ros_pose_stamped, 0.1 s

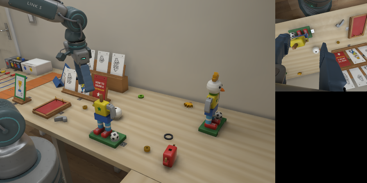R 313 142 991, 1 13 -99, -17 98 13, 82. Camera 258 -709 1329, 29 86 -43, 94 -33 -3
pose: {position: {x: 0.3129, y: 0.1423, z: 0.9906}, orientation: {x: -0.083, y: 0.994, z: 0.067, w: 0.011}}
gripper: {position: 0.0822}

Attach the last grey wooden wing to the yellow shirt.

pose: {position: {x: 0.2877, y: 0.1677, z: 0.9798}, orientation: {x: -0.162, y: 0.986, z: 0.033, w: 0.019}}
